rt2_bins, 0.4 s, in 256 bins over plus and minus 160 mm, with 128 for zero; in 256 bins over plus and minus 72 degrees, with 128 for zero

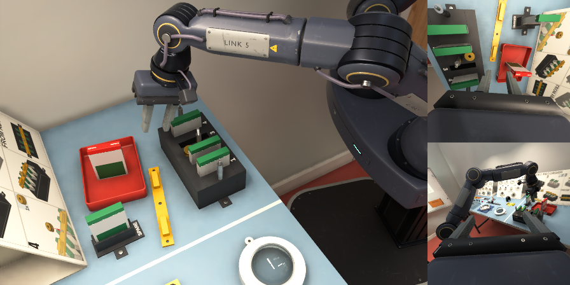R 223 -141 1185, 55 82 -15, 81 -57 -13, 110. L 653 40 1009, 30 0 -95, 94 14 30, 33. Camera 653 658 1603, -13 -67 -73, -97 22 -3

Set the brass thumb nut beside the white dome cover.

0 128 128 128 128 128 128 0 112 130 129 123 139 154 179
